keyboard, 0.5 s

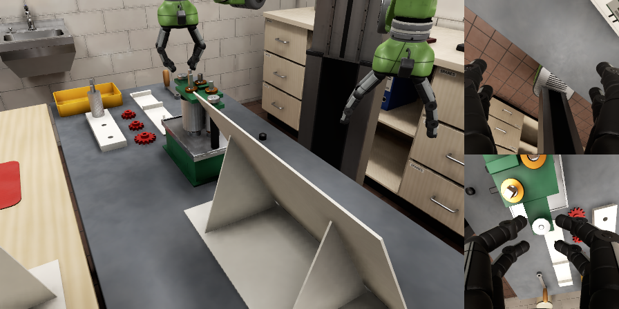R -129 260 866, 0 100 0, -96 0 -27, 33, tips 18 -25 147, 18 24 147, -18 24 147, -18 -25 147. L 289 285 588, 0 100 0, -93 0 38, 126, tips 18 74 147, 18 -74 147, -18 -74 147, -18 74 147. Base. Camera 1345, 0 52 85, 100 1 0

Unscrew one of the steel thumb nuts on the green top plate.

R> f19 w1 x11 thumb 0 5 0 index 0 -6 0 middle 0 -5 0 ring 0 5 0
